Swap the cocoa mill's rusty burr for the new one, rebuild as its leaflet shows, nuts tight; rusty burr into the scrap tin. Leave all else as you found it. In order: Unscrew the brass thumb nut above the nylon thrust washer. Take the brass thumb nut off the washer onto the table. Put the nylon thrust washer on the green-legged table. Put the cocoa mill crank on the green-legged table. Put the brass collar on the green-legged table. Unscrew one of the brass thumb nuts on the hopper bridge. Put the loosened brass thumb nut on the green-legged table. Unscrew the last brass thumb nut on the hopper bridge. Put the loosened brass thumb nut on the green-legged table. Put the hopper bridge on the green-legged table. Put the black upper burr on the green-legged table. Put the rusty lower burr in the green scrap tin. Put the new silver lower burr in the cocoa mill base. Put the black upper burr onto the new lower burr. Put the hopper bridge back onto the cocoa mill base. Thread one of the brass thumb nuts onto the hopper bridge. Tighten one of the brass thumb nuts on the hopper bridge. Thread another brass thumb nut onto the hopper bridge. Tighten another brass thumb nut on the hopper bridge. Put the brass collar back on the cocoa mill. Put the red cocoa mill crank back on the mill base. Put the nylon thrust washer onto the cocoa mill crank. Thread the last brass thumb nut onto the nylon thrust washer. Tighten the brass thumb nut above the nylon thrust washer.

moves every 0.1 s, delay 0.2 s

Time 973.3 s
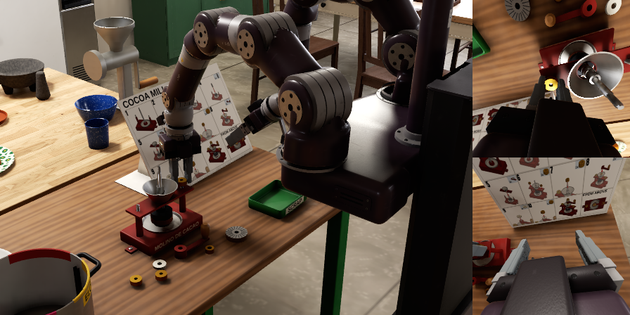C527 R502688651442571541558500581094e542579622 L464702609500600499409500459025e491592572

L501486499
L501491499
L501496499
hold
hold
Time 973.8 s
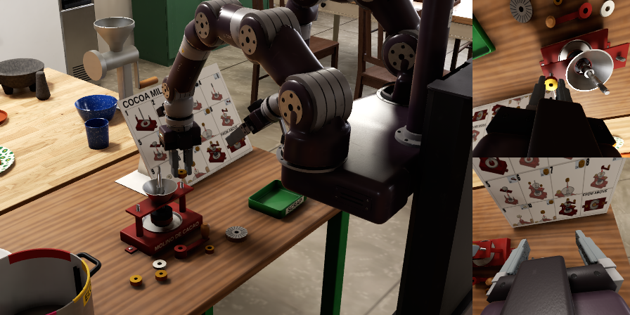C527 R502688651442571541558500581094e542579622 L464697609500600500409500459025e492587571

L508499492500508500500
L517499484500518500500
L524501473500530500500
L526504462500541499500
L518508455500547499500
L507512452499548500500
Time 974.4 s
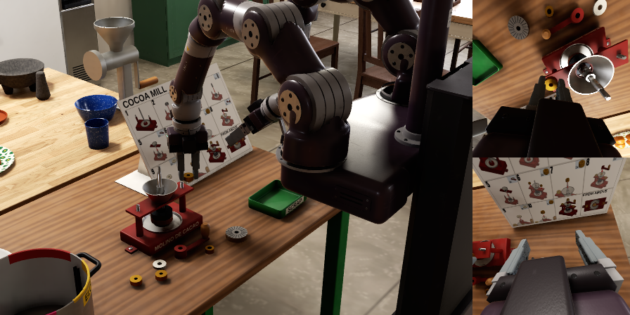C527 R502688651442571541558500581094e542579622 L470697603499600500401499486025e494582570

L496515452499546500500
L488517453499544500500
L483518454500542500500
L482518454500542500500
L482518454499542500500
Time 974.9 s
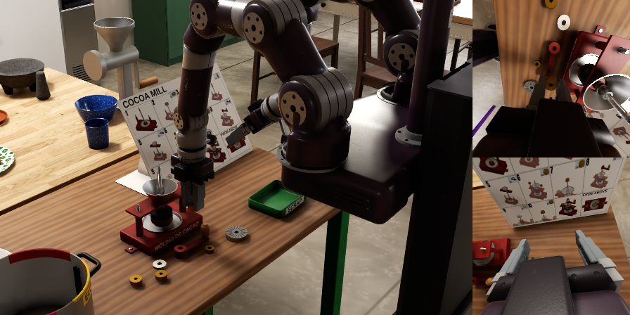C527 R502688651442571541558500581094e542579622 L473704577500600500426500568025e489581561

L481517455499541501500
L481517455499541501500
L482518455499541501500
L481518456500541500500
L480517457500540500500
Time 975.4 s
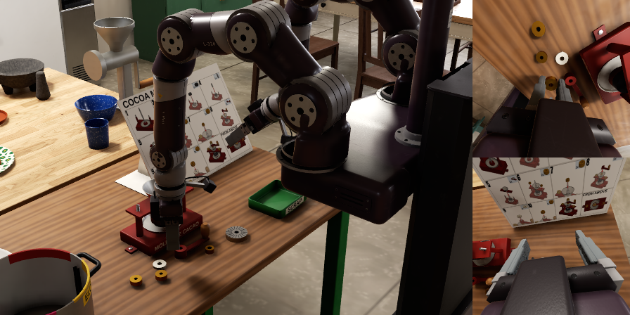C527 R502688651442571541558500581094e542579622 L463715552500600500497500600025e475588546

L482517464500534500500
L485516472499526501500
L490515484499515501500
L496514495
L498510501
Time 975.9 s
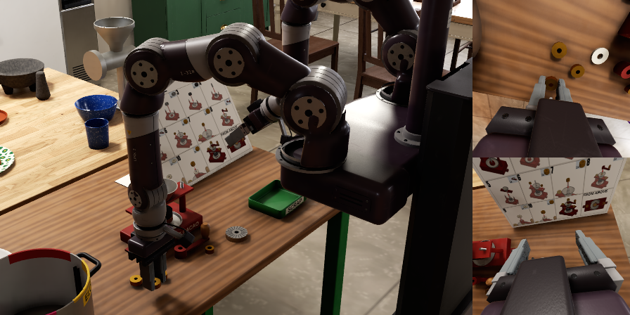C527 R502688650442571541558500581094e542579622 L455725531501600500560499580025e463598530

L500505501
hold
L501501500
hold
hold
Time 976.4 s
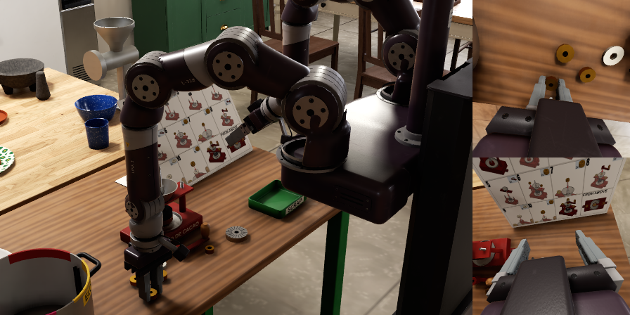C527 R502688651442571541558500581094e542579622 L454730530500600500564500577025e463603528

L501499500
hold
hold
hold
L501499500500500500513
